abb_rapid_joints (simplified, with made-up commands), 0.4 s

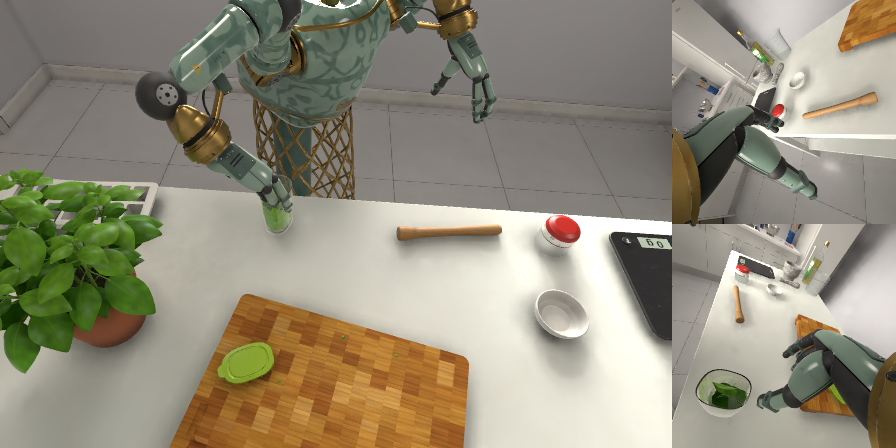R joints 143 11 -74 86 -112 93 92, 334 -377 1052, -10 30 -95, 98 18 -4, 42, tips 13 3 104, 13 77 106, 5 37 62. L joints 140 11 75 90 103 78 -104, 403 -5 1090, 0 0 -100, -100 0 0, 81, tips 13 10 103, 18 -89 104, 3 -89 105. Torso joints 646. Camera 677 -586 1505, -41 44 -80, 68 73 6
T_ROB_R: MoveAbsJ [143.3,10.9,-73.9,86.1,-112.0,92.6,91.5], v10, fine, tool0;
T_ROB_R: g_MoveTo 41.7;
T_ROB_R: Set_thumb [12.7,2.7,104.4];
T_ROB_R: Set_index [13.0,77.2,105.7];
T_ROB_R: Set_middle [5.2,36.8,62.4];
T_ROB_L: MoveAbsJ [140.4,10.7,74.9,90.1,103.3,77.7,-103.7], v10, fine, tool0;
T_ROB_L: g_MoveTo 80.6;
T_ROB_L: Set_thumb [12.7,10.3,103.3];
T_ROB_L: Set_index [17.8,-89.0,104.3];
T_ROB_L: Set_middle [3.5,-89.5,105.3];
Set_torso [646.3];

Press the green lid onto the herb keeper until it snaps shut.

T_ROB_R: MoveAbsJ [135.0,11.7,-74.8,71.9,-105.6,80.4,99.6], v200, fine, tool0;
T_ROB_R: g_MoveTo 46.8;
T_ROB_R: Set_thumb [12.7,-1.0,104.3];
T_ROB_R: Set_index [13.1,78.9,105.4];
T_ROB_R: Set_middle [5.2,36.1,61.8];
T_ROB_L: MoveAbsJ [140.5,10.7,74.9,90.2,103.3,77.7,-103.7], v10, fine, tool0;
